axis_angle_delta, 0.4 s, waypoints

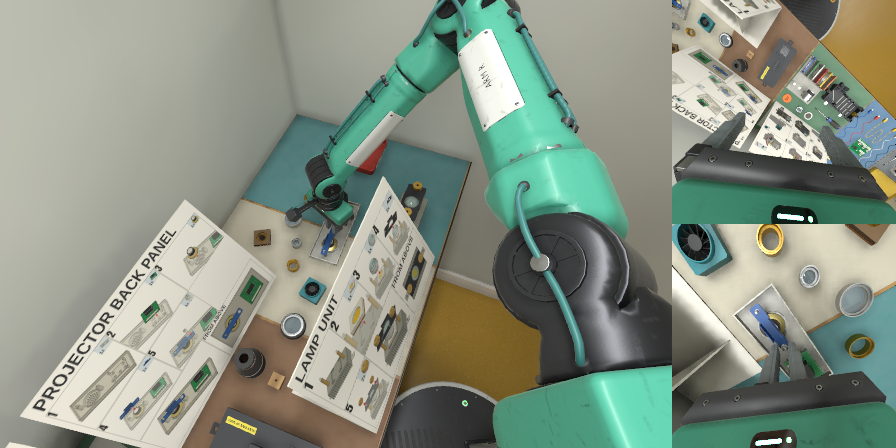R 303 -607 48, -1 0 -100, 64 -77 -1, 13. L 551 -82 473, 0 0 -100, 0 100 0, 110. Base. Camera 286 -143 853, 1 -50 -86, -99 8 -6

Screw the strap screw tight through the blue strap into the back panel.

right position: 0.0 0.0 0.4; rotation: 0.00 0.00 1.00 46.8; gripper: 1.7
left position: 0.0 0.0 0.0
base: 0.0 0.0 0.0
